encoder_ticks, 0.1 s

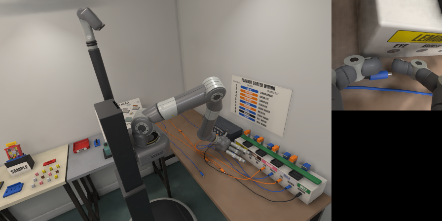R joints 30 65 26 122 49 -74 59, 622 -129 20, 65 -40 -65, -22 -91 34, 13, tips 0 -19 158, 30 124 157, 0 17 160, -30 125 157. Torso joints 845. Base. Camera -148 -779 882, 36 82 -45, 88 -46 -14
2390,2789,2348,3437,2605,1209,2717,13,0,-19,158,30,124,157,0,17,160,-30,125,157,845,0,0,2048

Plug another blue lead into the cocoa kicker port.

2395,2790,2348,3440,2596,1211,2723,13,0,-20,158,30,125,157,0,17,160,-30,124,157,845,0,0,2048
